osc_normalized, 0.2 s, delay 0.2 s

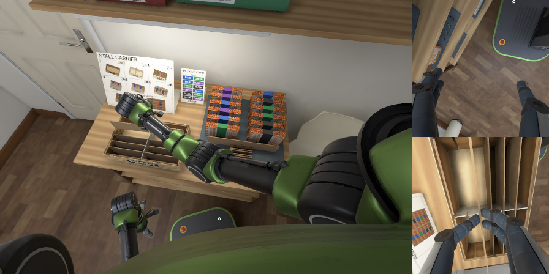R 601 122 157, -6 4 -100, -90 42 7, 0, tips 0 -8 145, 12 8 147, -12 8 146. L 224 237 -14, 17 2 -98, -98 -10 -17, 126, tips 0 75 145, 12 -74 147, -12 -74 147. Base. Head -15 62. Camera 95 -15 904, 45 -12 -88, -26 -97 0

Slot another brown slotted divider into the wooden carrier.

[-0.001, 0.001, -0.053, 0.000, 0.000, 0.000, 1.00, 0.000, 0.000, 0.000, 0.000, 0.000, 0.000, 0.000, 0.000, 0.000, 0.000, 0.000, 0.000, 0.000, 0.000, 0.000, -1.00, 0.000, 0.000, 0.000, 0.000, 0.000, 0.000, 0.000, 0.000, 0.000, 0.000, 0.000, 0.000, 0.000, 0.000]
